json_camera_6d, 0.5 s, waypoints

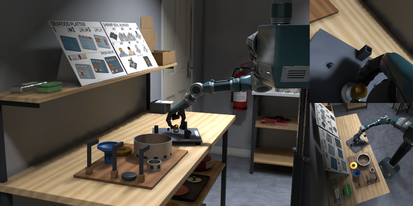R 112 122 2018, 0 98 19, -99 -3 17, 30, tips 14 25 124, 23 69 125, 5 70 125, -9 40 60, -22 39 54. Base. Camera 1390, 0 -98 -19
{"arm": {"position": [0.112, 0.122, 2.018], "rotation": [-0.170, 0.186, -0.968, -0.986, -0.032, 0.166], "gripper": 0.030, "thumb": [0.014, 0.025, 0.124], "index": [0.023, 0.069, 0.125], "middle": [0.005, 0.070, 0.125], "ring": [-0.009, 0.040, 0.060], "little": [-0.022, 0.039, 0.054]}, "base": [0.000, 0.000, 0.000]}

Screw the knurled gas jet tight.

{"arm": {"position": [0.112, 0.121, 2.021], "rotation": [0.606, 0.157, -0.780, -0.796, 0.107, -0.596], "gripper": 0.029, "thumb": [0.015, 0.025, 0.124], "index": [0.024, 0.070, 0.126], "middle": [0.005, 0.070, 0.125], "ring": [-0.009, 0.039, 0.064], "little": [-0.022, 0.039, 0.057]}, "base": [0.000, 0.000, 0.000]}
